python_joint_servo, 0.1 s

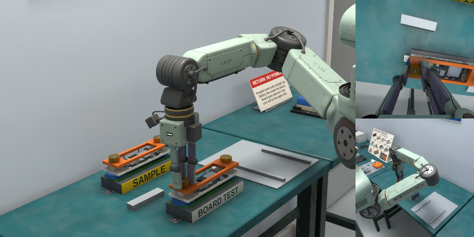R joints 30 109 -78 121 -68 90 80, 553 220 96, 0 0 -100, 21 -98 0, 27. Torso joints 585. Base. Camera -220 976 616, 68 -66 -33, -71 -71 -4
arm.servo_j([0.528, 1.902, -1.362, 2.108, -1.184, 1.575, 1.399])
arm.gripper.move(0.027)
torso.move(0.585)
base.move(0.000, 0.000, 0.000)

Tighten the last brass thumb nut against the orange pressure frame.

arm.servo_j([0.529, 1.911, -1.363, 2.105, -1.176, 1.572, 1.901])
arm.gripper.move(0.017)
